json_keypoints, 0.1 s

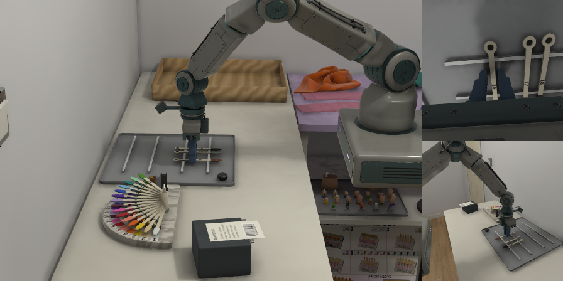R 582 -17 25, 0 -1 -100, 2 -100 1, 17. Base. Camera 434 1792 806, 5 -93 -37, -100 -5 0
{"arm": {"points": [581.8, -16.7, 144.6, 581.1, 1.1, 24.5, 582.0, -35.9, 24.7]}, "base": [0.0, 0.0, 0.000]}

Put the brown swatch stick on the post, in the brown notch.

{"arm": {"points": [581.6, -16.7, 145.0, 581.1, -7.5, 24.9, 581.6, -27.5, 25.0]}}
